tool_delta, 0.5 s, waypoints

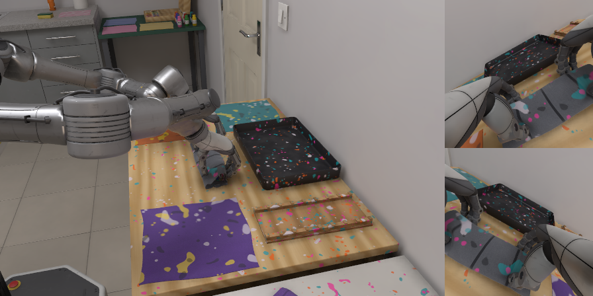R -41 596 931, -11 98 13, 97 8 22, 48, tips 13 19 134, 25 82 136, 6 83 135, -11 83 132. L -75 597 1077, -5 98 -17, -97 -8 -22, 46, tips 13 -20 134, 25 -82 135, 6 -82 135, -12 -83 131. Base. Camera 1427, -2 49 87, 100 4 0

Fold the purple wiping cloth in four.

R503495472496499500508t500496500i500504500m500504500r500504500 L503505472504499502509t500504500i500496500m500496500r500496500 B500500500
